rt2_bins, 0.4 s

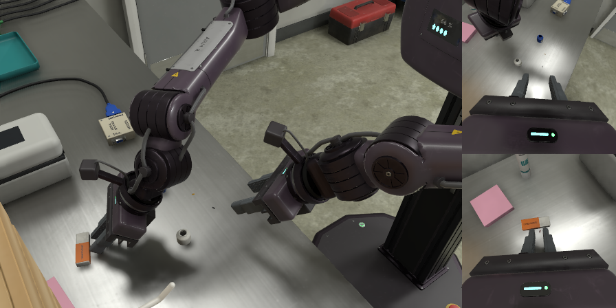R 748 -164 16, 56 -25 -79, -41 -91 0, 16. L 520 -47 99, 29 -64 -71, -91 -42 0, 42. Camera 797 323 653, -39 -59 -70, -83 55 0

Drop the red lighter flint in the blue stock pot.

0 133 126 128 128 128 128 218 128 128 128 128 128 128 157
